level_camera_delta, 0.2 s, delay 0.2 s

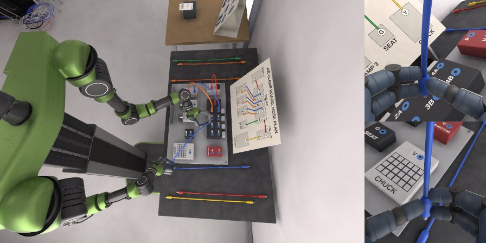R -182 1099 135, 68 66 33, 58 -19 -79, 4, tips 0 -9 127, 12 12 131, -12 12 132. L 46 1080 365, 82 25 -51, -55 60 -58, 4, tips 0 9 128, 12 -12 131, -12 -12 132. Base. Camera 2014, -11 94 33, 99 11 0

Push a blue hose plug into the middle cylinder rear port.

R574486560518490482496t500507496i500492496m500491495 L463500527473474516496t500493496i500508496m500510494 B500500500
